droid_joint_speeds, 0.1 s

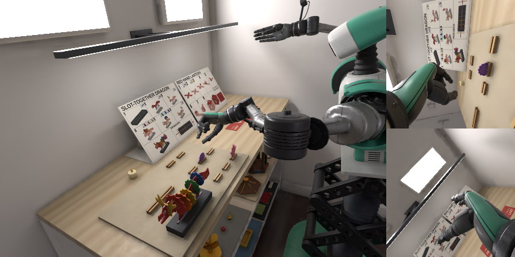R joints 28 112 24 135 -116 58 -23, 469 -229 492, 82 56 -14, 56 -83 -2, 96, tips 15 -12 123, 21 106 124, 4 106 125, -13 107 122, -28 104 102. L joints 114 59 -110 125 27 -75 38, 562 247 149, 42 63 -65, -88 45 -14, 12, tips 15 -28 124, 15 -66 125, 7 -43 74, -10 -40 66, -21 -39 60. Torso joints 226. Base. Camera 155 941 580, 49 -76 -43, -86 -50 -10

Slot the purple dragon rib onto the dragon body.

[-0.01, 0.01, 0.01, 0.00, 0.00, 0.00, 0.01, 0.00, 0.000, 0.000, 0.000, 0.000, 0.000, 0.000, 0.000, 0.000, 0.000, 0.000, 0.000, 0.000, 0.000, 0.000, 0.000, -0.25, -0.85, 0.14, -0.70, 0.19, -0.69, 0.46, 0.88, 0.000, 0.000, 0.000, 0.000, 0.000, 0.000, 0.000, 0.000, 0.000, 0.000, 0.000, 0.000, 0.000, 0.000, 0.000, 0.000, 0.000, 0.000, 0.00]
